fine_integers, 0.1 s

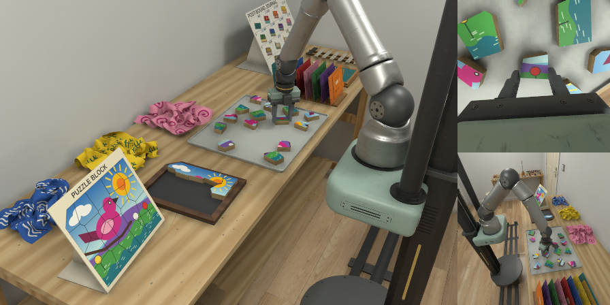R 452 -244 827, 0 0 -100, -72 -70 0, 51. Base. Camera -132 1209 1651, 41 -74 -53, -87 -49 1
45236,-24431,82737,28909,-12260,86,5093,0,0,0

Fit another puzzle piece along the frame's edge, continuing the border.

45211,-24387,83387,28910,-12258,83,4762,-1,-3,0
